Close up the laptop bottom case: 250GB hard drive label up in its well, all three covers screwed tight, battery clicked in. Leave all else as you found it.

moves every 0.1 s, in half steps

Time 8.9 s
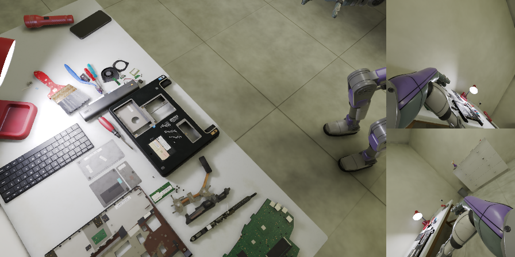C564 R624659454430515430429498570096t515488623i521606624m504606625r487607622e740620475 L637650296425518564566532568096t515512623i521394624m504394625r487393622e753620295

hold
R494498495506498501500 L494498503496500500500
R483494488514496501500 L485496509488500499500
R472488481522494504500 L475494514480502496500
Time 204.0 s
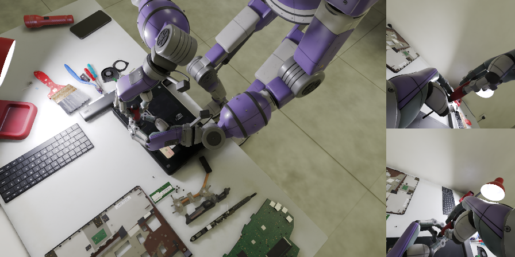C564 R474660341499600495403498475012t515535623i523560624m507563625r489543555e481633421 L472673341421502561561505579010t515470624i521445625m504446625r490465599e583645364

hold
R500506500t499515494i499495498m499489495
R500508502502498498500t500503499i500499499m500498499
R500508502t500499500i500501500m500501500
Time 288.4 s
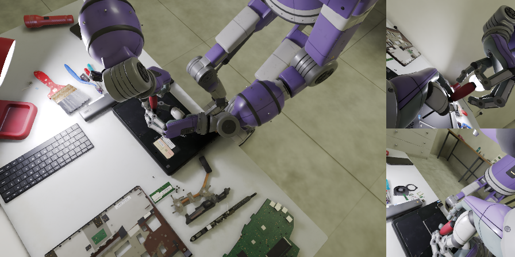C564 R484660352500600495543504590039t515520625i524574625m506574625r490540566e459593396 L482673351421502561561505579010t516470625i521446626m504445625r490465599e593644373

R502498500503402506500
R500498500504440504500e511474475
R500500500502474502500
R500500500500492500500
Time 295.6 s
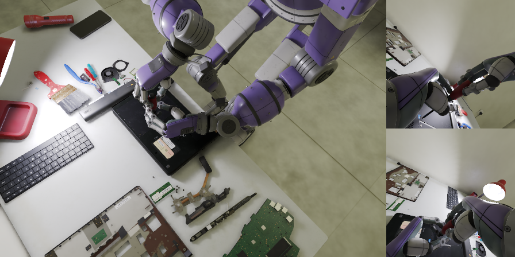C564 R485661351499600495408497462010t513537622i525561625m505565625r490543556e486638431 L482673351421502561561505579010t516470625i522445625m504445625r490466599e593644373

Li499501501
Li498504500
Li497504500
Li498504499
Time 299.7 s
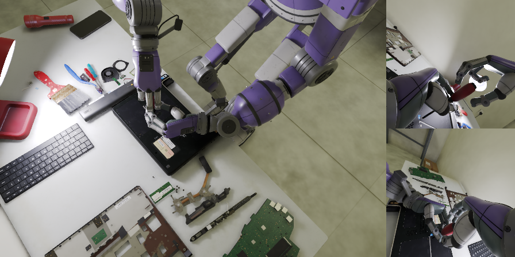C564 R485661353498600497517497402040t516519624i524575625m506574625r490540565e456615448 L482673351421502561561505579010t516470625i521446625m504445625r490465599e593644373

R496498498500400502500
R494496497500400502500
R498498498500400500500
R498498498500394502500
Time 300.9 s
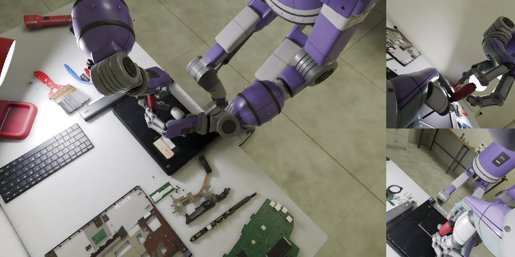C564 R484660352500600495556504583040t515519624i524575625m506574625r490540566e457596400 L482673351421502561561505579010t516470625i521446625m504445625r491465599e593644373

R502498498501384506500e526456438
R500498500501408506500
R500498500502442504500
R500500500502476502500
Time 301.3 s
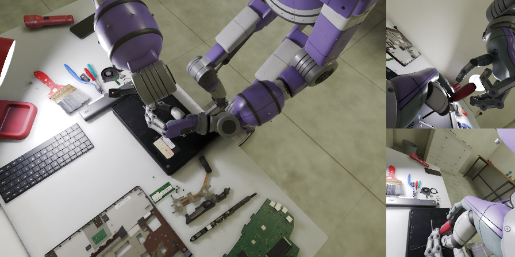C564 R484660352500600496493504600040t515519624i524575625m506574625r490540566e461589391 L482673351421502561561505579010t516470625i521446625m504445625r491465599e593644373

R500500500500492502500
hold
hold
R498500498t500502500i500498500m500498500
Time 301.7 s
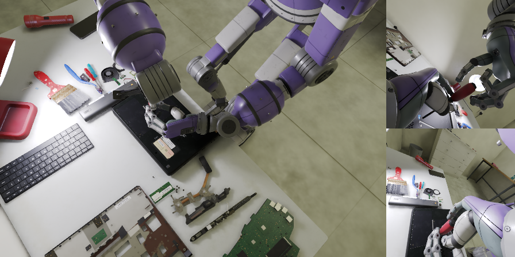C564 R484660352499600496490504599040t515519624i524575625m506574625r490540566e461589391 L482673351421502561561505579010t516470625i521446625m504445625r491465599e593644373

R496500498t500508500i500493500m500492500
R496500498t500511500i500489500m500488500
R498500498500502500500t500511500i499489500m500488500
Rt500506500i499491500m500495500
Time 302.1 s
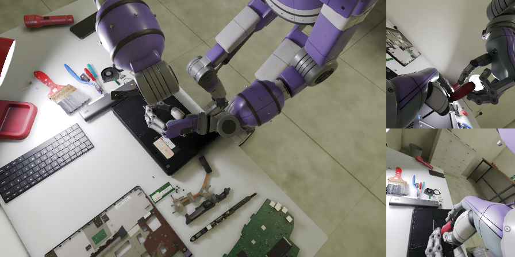C564 R483660351499600496490504599019t515529624i524565625m506563625r490540566e461589390 L482673351421502561561505579010t516470625i521446625m504445625r491465599e593644373

Ri500496500m500496500
R500502500t500501499i500501500m500498499
R498502500500502500500t501517494i499494498m500491496r500500499
R498504500t503532486i497486494m499484492r500500497
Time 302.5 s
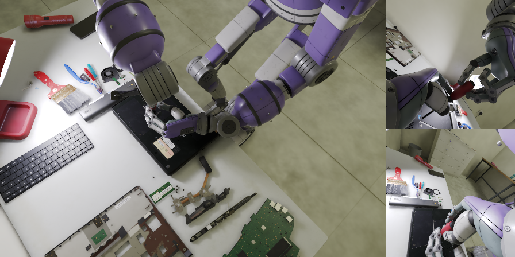C564 R484660351499600496491504600016t515530624i524562625m506562625r490540566e461589390 L482673351421502561561505579010t516470625i521446625m504445625r491465599e593644373

R500504500t504536483i497483493m499482491 Li500500501
R502504500r500500497
R502504500500502500500t504537481i498483493m500480490r500500497
R502504500t504538480i498482492m500479489
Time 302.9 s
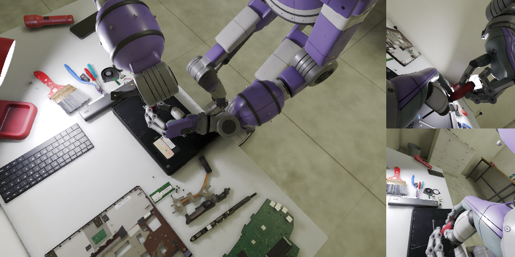C564 R484660351499600496492504600012t516534623i523560624m506561625r490541562e461590390 L482673351421502561561505579010t516470625i521445626m504445625r491465599e593644373

R502506500r500500497
Rt504536481i497484493
Rt504533484i496487495m502480490r500501497
Rt504532485
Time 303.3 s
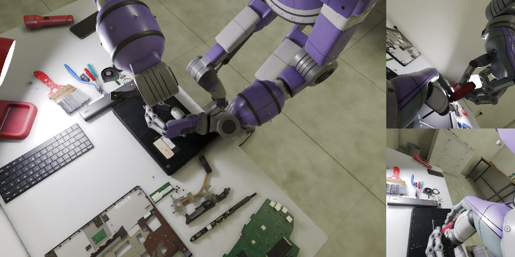C564 R484661351499600496492504600009t515535623i525558624m502561625r490541559e462590390 L482673351421502561561505579010t516470625i521445626m504445625r491465599e593644373

Rt504531485i497488495m503481490r500501498
R500500500t503530486m502481491r500501499
hold
Ri497488495m495481491r499501499
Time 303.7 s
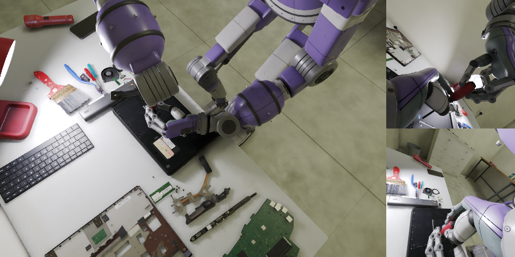C564 R484660351499600496492504600011t515534623i524558624m510563625r490542556e461590390 L482673351421502561561505579010t516470625i521445626m504445625r491465599e593644373

hold
Rt504526489i497490496m496481491
R500504500t502511497i499496499m501491497r501500500
R500506500t501499500i501500500m504500500
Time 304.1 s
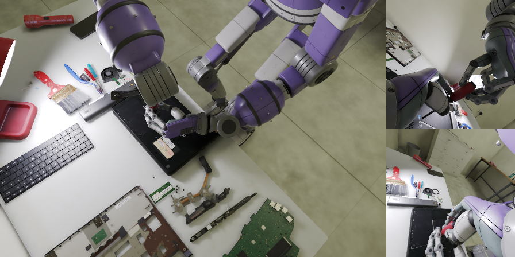C564 R484660351499600496492504600011t514534623i524558624m506563626r490543556e462590390 L482673351421502561561505579010t516470625i521445626m504445625r491465599e593644373

R500506500500498500500t501499500i501501500m504501500
Rt500499500i500502500m503502500
R502502500500498500500t500499500i500503500m501502500
Rt500496500i500505500m501504500r500499501
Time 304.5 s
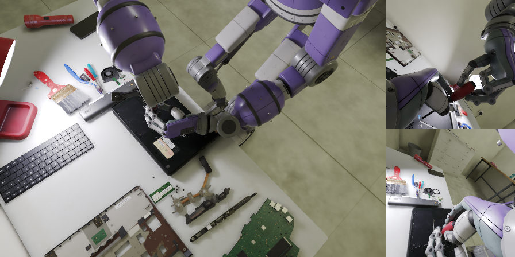C564 R484661351499600496492504600016t515531624i524560624m510565626r490543556e462590390 L482673351421502561561505579010t516470625i521445626m504445625r491465599e593644373

R500500500500498500500t500488500i500511501m500509499r500498505
Ri500510501m498508499r500497506
R502496500500498500500t500493501i499508501m497505500r500498506
R506492503m497501500r500500505e498486498
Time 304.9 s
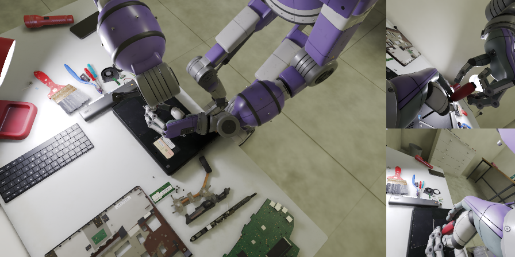C564 R484661351499600496490504599036t514521624i524570625m509574625r491540561e462590390 L482673351421502561561505579010t516470625i521445626m504445625r491465599e593644373

R506492505e496486498
Rr500500502
hold
Rt501500500r500500501
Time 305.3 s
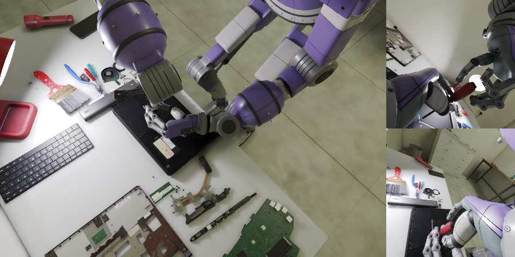C564 R485660352499600496490504599038t515520625i524573625m507574625r490540566e461588390 L482673351421502561561505579010t516470625i521445626m504445625r491465599e593644373

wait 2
R502502496t500505500i500496500m500496500
R505502492t500511500i500490500m500490500
R505500492500502500500t500512500i500488500m500488500
Rt500505500i500495500m500495500
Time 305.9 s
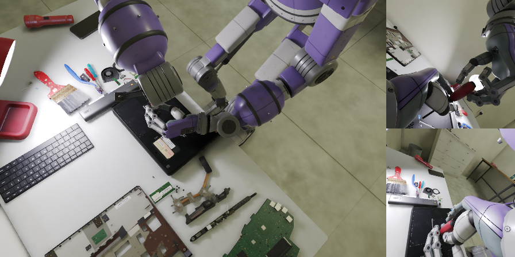C564 R485660351499600496490504599021t515529625i524565626m507565625r490540566e462588389 L482673351421502561561505579010t516470625i521445626m504445625r491465599e593644373

R502500498t501510497i499496498m499496498r500500499
R500502498t502523491i498490496m499491495r500500497
R500502498500502500500t503528488i498487495m499488494 Lr499500501
R500502500t502525489i498487495r500500497
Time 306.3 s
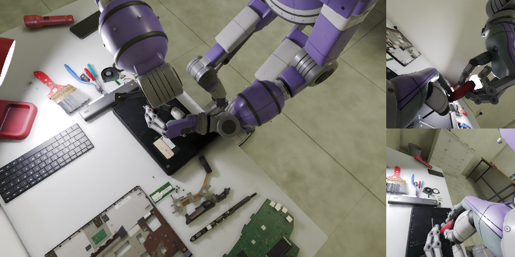C564 R485660351499600496491504600013t516535623i523563625m506563624r490540563e462589389 L482673351421502561561505579010t516470625i521445626m504445625r490466599e593644373

R500504500t502525489i498485495m500486494r500500497
Rt502526489i498484495m500485494 Lr500499501
R500504500500502500500r500500497 Lr501498501
R500506500t503530485i497483493m499483492
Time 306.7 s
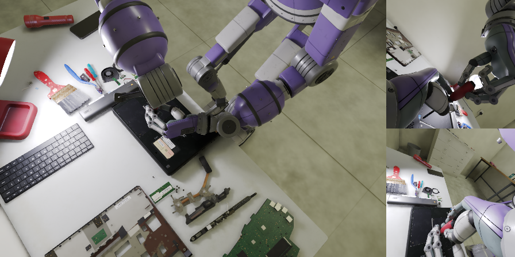C564 R486661351499600497492503600012t516535623i524561625m506563624r491540560e462589389 L483673351421502561561505579010t516470625i521445626m504445625r490466599e593644373

Rt503534482i497481492m499482491r500501497
Rt504536481i497480492m499481491
Ri497481492r499501498 Lr500499502
Lr500500502
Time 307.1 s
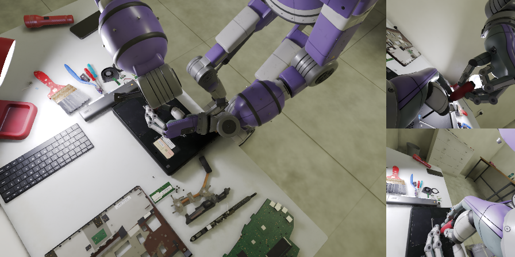C564 R486661351499600497493503600011t516535623i525560624m507563624r490542557e463589389 L483673351421502561561505579010t516470625i521445626m504445625r491465599e593644373

R500506500500506498500t503535481r500501499 Lr499500502
R494506501498540498500 Lr499500501
R487508505498578498500t503534483i496482493r500501499e478516534 Lr499500501
R489510505498596496500e474520542 Lr499500500
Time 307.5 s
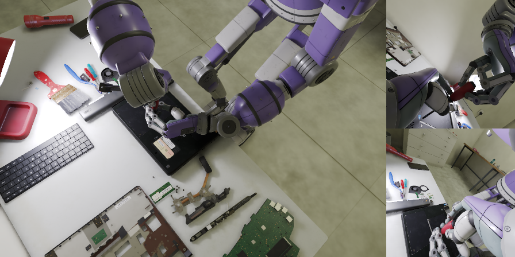C564 R484661351499600496520504598011t513535623i524559624m507564624r490542556e460591392 L483673351421502561561505579010t516470625i521445626m504445625r490465600e593644373

R494512503500596496500e473520548 Lr499500499
R498512502500560496500t510532484i497486494m498479490 Lr500500498
R498510500500524498500t513531485i497489495 Lr501500498
Rt515530486i497491496m498479491
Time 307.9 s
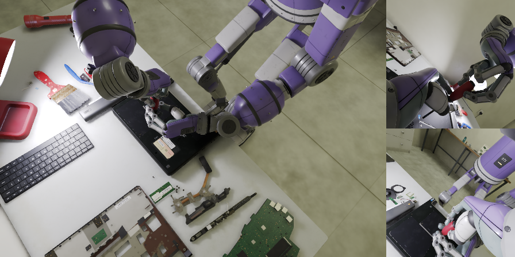C564 R484661351500600497561502579010t507536622i524556624m507565624r490543556e457593398 L483673351421502561561505579010t516470625i521445626m504445625r490466598e593644373

R498510500t516529486 Lr501500500
R498510502500492502500 Lr501499502
R496508502500452504500t517530486 Lr501499503
R496506500500416504500
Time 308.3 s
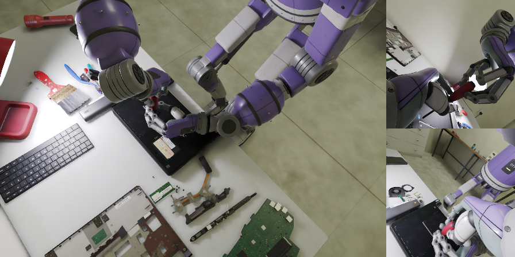C564 R483661351500600496541504591011t511535623i524558624m509564624r490543556e458592397 L482673351421502561561505579010t516470625i521445626m504445625r491465600e593644373

R496506498500434504500t516532484i498488495m496479490 Lr499500500
R498506500500474502500i497486494
Li500501499
Rt507534483i497484493m500483492 Li500500499
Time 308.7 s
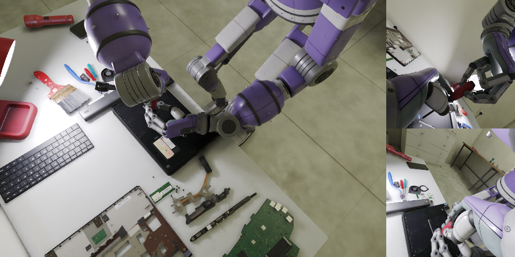C564 R483661351500600496522504598010t519534623i523559624m504561623r490543556e460591393 L482673351421502561561505579010t516470625i521445626m504445625r490465599e593644373

R500506500502496500500t505535482 Li500498499
R502504500502468502500e508488485 Li500500499
R504502500500444504500
R504502498500454502500 Li500501500
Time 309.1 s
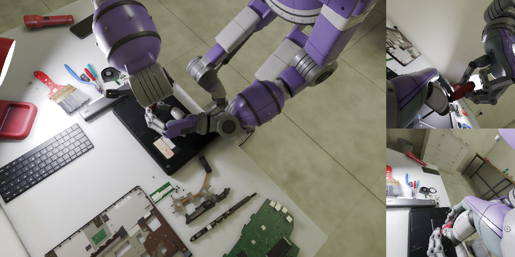C564 R484661351499600496496504600010t521535623i524560624m505561623r490543556e461589391 L482673351421502561561505579010t516470625i521445625m504445625r490465599e593644373

Rt501533483i497483493
Li500501501
hold
Rt499533483r500496502
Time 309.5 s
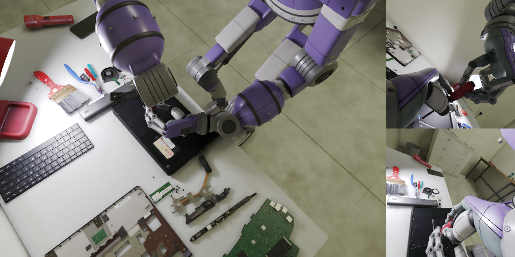C564 R484661351500600497493503600010t521535623i524560624m505561623r490543556e462589390 L482673351421502561561505579010t516470625i521445626m504445625r490465599e593644373

hold
Rr500496502
Rt500533483
Rr500499501
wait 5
R500492500
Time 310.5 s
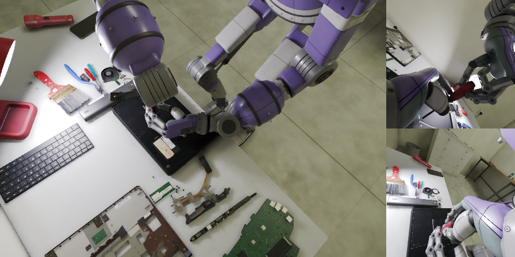C564 R484661351500600497493503600010t521535623i524560624m505561623r490538559e462589390 L482673351421502561561505579010t516470625i521446626m504445625r490465599e593644373

R500482502 L500500502
R495484510 L495500510
R488494521 L488500519
R480500534 L481500532
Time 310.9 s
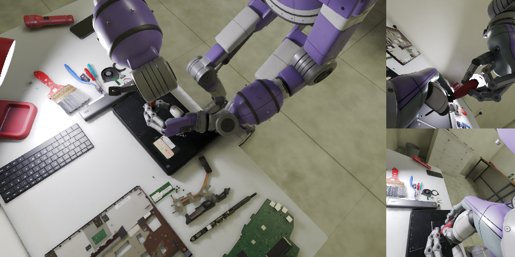C564 R483658352500600496493504600010t521535623i524560624m505561624r490538559e459588392 L482673352421502561561505579009t516470625i521446626m504445625r490465599e593644374

R476500544e470490537 L476500544
R473500550e468478537 L473500552
R473500546e471472533 L473500548e486498519
R478500538e477480528 L478502536e493502507
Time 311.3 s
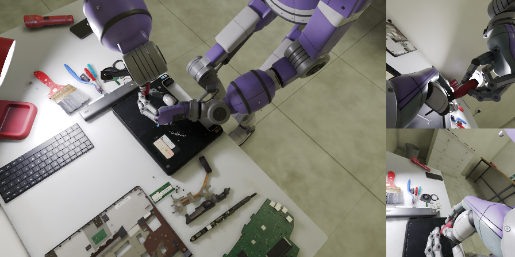C564 R477659363499600496493504600010t521535623i524560624m505561624r490538559e453584400 L476673363421502561561505579009t516470625i521446626m504445625r490465599e589643380

R485498527 L485500525e496500502
R493500513 L493500513e498500502
hold
hold
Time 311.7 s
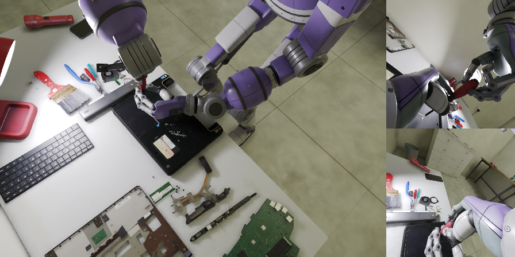C564 R475658367500600496493504600010t521535623i524560624m505561624r490538559e451583403 L474673367421502561561505579009t516470625i521446626m504445625r490465599e588644380

hold
hold
R502502500 L502500500
R504502502 L504500502
L504500502
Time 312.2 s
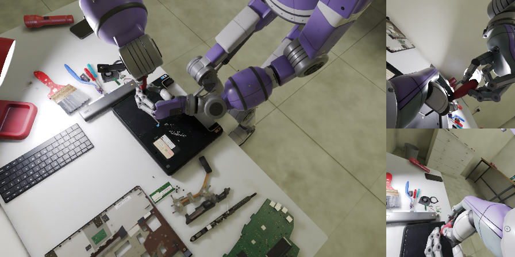C564 R476659367500600496493503600010t521535623i524560624m505561624r490538559e451583403 L474673367421502561561505579009t516470625i521446626m504445625r490465599e589644380

hold
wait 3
R500504500
R500506500
R500506500
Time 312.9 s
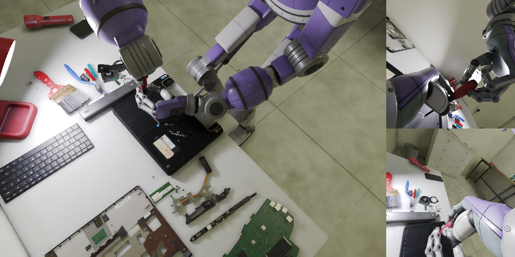C564 R476659367500600496493503600010t521535623i524560624m505561624r490538559e451583403 L474673367421502561561505579009t516470625i521446626m504445625r490465599e589644381

R500506500
R500508500
R500508500
hold
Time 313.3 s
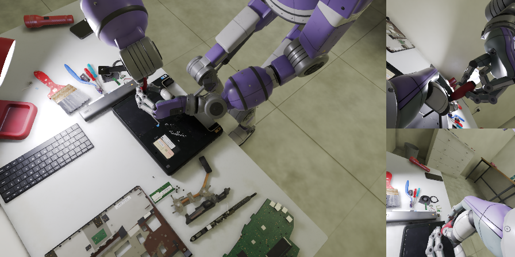C564 R476660367500600497493503600010t521535623i524560624m505561624r490538559e451584403 L474673367421502561561505579009t516470625i521446626m504445625r490465599e589644381

L498500500
hold
hold
hold
R500506500500548498500
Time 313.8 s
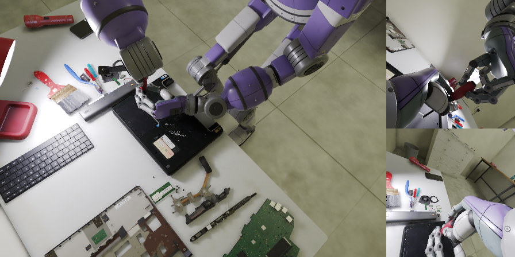C564 R476660367500600496493503600010t521535623i524560624m505561624r490538559e451584402 L474673367421502561561505579009t516470625i521446626m504445625r490465599e589644381

R498506500498598496500e484520541
R496506502498622496500
R498506502499624494500e474520574
R498506502499624494500 L500500498
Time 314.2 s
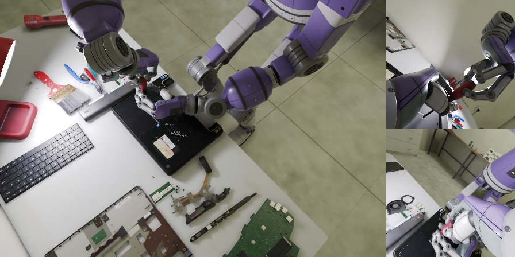C564 R476661367499600496565503576010t521535623i524560624m505561624r490538559e447588413 L474673367421502561561505579009t516470625i521446626m504445625r490465599e589644380

R498506504499626494500e476512598
R498506504499622494500 Le503500490
R498506504499624494500 L498500500
R500506504501624494500
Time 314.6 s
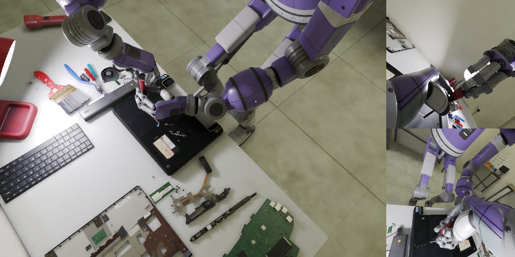C564 R476661367499600496600501507010t521535623i524560624m505561624r490538559e443589435 L474673366421502561561505579009t516470625i521446626m504445625r490465599e589644379

R500506504498620496500e500494602
R500506502498608496500
R502506504498592496500
R504506502498586496500e514514558
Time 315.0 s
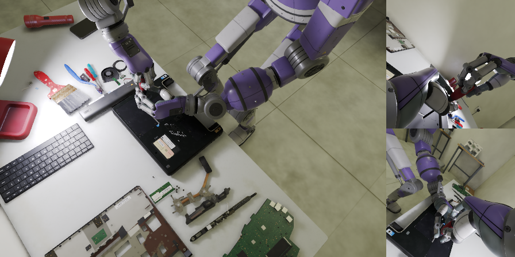C564 R476661367499600496574498432010t521535623i524560624m505561624r490538559e443588453 L474673367421502561561505579009t516470625i521446626m504445625r490465599e589644379

R504506502498582496500e528546559
R504506502498584496500e543574557
R502506502500586496500e550582545
R500506502500594498500
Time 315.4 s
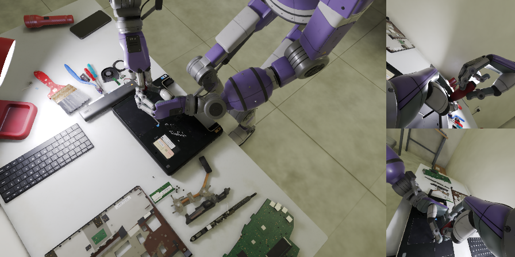C564 R477661367500600496522496403010t521535623i524560624m505561623r490538559e451600463 L474673367421502561561505579009t516470625i521446626m504445625r490465599e589644379

R498506500500604498500
R498506498498614496500
R498506498498620496500e562598446
R500506500500624498500
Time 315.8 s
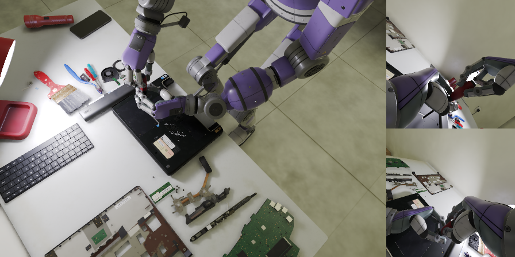C564 R476661367500600496449496414010t521535623i524560624m505561623r490538559e462618459 L474673367421502561561505579009t516470625i521446626m504445625r490465599e589644379

R502506498500622498500e578594403
R502506500502582498500
R502506502502536500500
R500506502502510500500
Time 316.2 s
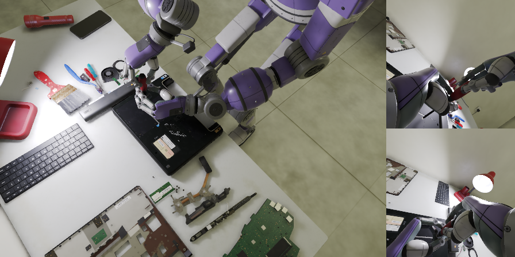C564 R477661367499600495405498467010t521536623i524560624m505561624r490538559e473631445 L474673366421502561561505579009t516470625i521446626m504445625r490465599e589644379

hold
Rt500528486i497485494m500486493
Rt499512496i499494498m500494498
R500506502500498500500t500499500i500501500m500501500
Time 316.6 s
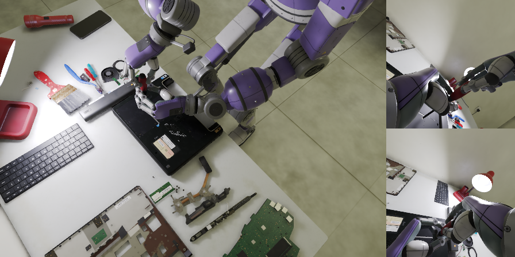C564 R477661367499600496405498469011t521535623i525560624m505561624r490538559e473631445 L474673367421502561561505579009t516470625i521446626m504445625r490465599e589644379

Rt500499500
R500504502502498500500t500499500i500502500m500502500
R500502500t500499500i500502500m500502500
R500500500500494500500t499496500i500505500m500504500
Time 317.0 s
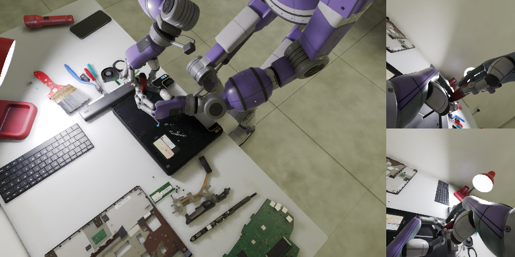C564 R477661367499600496405498468015t521533623i525562624m505563624r490538559e473631445 L474673367421502561561505579009t516470625i521446626m504445625r490465599e589644379

R498498500500460502500t497486501i500511501m501512501r500501504
R496494502500416504500t496487501i499510501e441438570
R496492504500390504500t496491501m501506501r500502505
R497492506500380502500t497497500i499503500r500502504
